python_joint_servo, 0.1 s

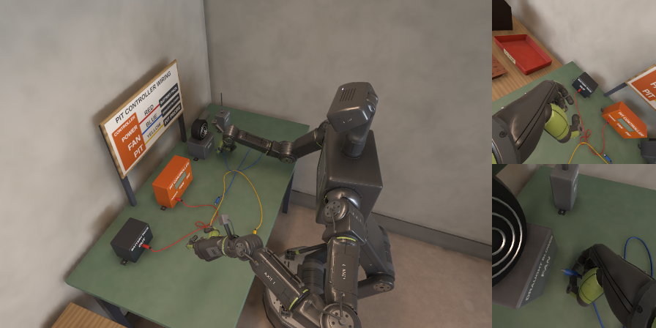R joints 33 17 -8 82 -5 -99 117, 582 -357 846, 49 17 -85, -27 -90 -34, 1, tips 18 34 106, 19 56 108, 6 45 62, -10 43 56, -22 42 51. L joints 45 89 -46 129 57 -40 124, 477 281 1080, 46 -75 -48, -74 -62 26, 12, tips 17 -28 106, 17 -66 108, 6 -44 74, -10 -40 66, -22 -39 59. Torso joints 434. Base. Camera 236 816 1963, 12 -70 -70, -98 -18 1
right.servo_j([0.576, 0.304, -0.143, 1.423, -0.086, -1.727, 2.047])
right.gripper.move(0.001)
right.move_thumb(0.018, 0.034, 0.106)
right.move_index(0.019, 0.056, 0.108)
right.move_middle(0.006, 0.045, 0.062)
right.move_ring(-0.010, 0.043, 0.056)
right.move_little(-0.022, 0.042, 0.051)
left.servo_j([0.789, 1.559, -0.795, 2.253, 0.993, -0.693, 2.159])
left.gripper.move(0.012)
left.move_thumb(0.017, -0.028, 0.106)
left.move_index(0.017, -0.066, 0.108)
left.move_middle(0.006, -0.044, 0.074)
left.move_ring(-0.010, -0.040, 0.066)
left.move_little(-0.022, -0.039, 0.059)
torso.move(0.434)
base.move(0.000, 0.000, 0.000)

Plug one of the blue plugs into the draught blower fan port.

right.servo_j([0.598, 0.304, -0.145, 1.391, -0.078, -1.727, 2.029])
right.gripper.move(0.000)
right.move_thumb(0.019, 0.043, 0.102)
right.move_index(0.020, 0.048, 0.105)
left.servo_j([0.789, 1.561, -0.795, 2.255, 0.992, -0.691, 2.160])
left.move_thumb(0.017, -0.027, 0.107)
left.move_middle(0.006, -0.043, 0.074)
left.move_little(-0.021, -0.039, 0.059)
